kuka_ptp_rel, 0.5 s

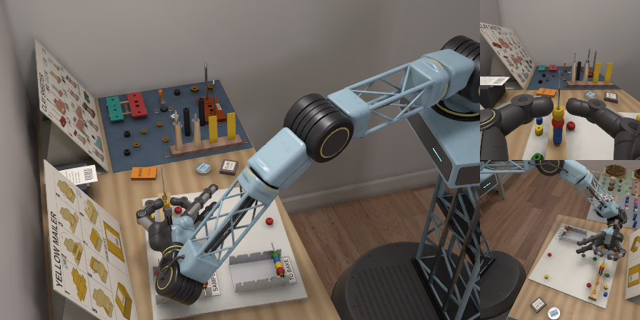R joints -26 82 -6 55 -69 101 -131, 846 62 142, 4 -100 0, -100 -4 -1, 15, tips 0 -21 158, 30 121 160, 0 18 160, -30 123 158. Torso joints 585. Camera 841 1237 1228, -12 -76 -63, -99 16 0

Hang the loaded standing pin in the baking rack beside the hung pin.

PTP_REL {A1 0.29, A2 0.02, A3 -0.20, A4 0.18, A5 -0.06, A6 -0.25, A7 -0.01}
SET_index({index_x 0.0, index_y -1.1, index_z 0.4})
